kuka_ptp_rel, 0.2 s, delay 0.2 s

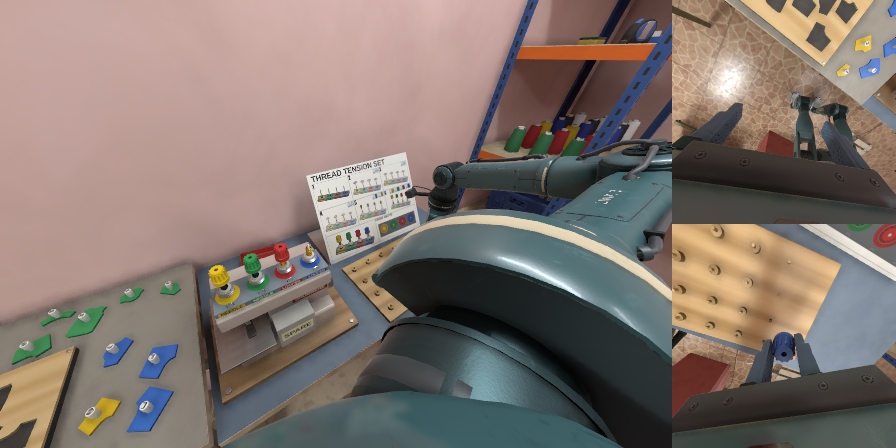R joints 71 116 -94 95 97 -68 -39, 188 -644 897, 0 0 -100, 28 -96 0, 29. L joints -7 113 25 124 119 -91 40, 323 329 1112, 0 0 -100, 0 -100 0, 110. Torso joints 402. Base. Head -51 37. Camera 84 -67 1344, 50 -62 -60, -78 -63 0

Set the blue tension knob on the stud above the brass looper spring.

R: PTP_REL {A1 0.50, A2 -1.44, A3 5.81, A4 7.58, A5 -0.98, A6 -5.42, A7 0.05}
R: GRIP(0.7)
L: PTP_REL {A1 0.02, A2 0.28, A3 0.22, A4 -0.25, A5 0.34, A6 -0.14, A7 -0.09}
SET_torso({t1 -2.2})
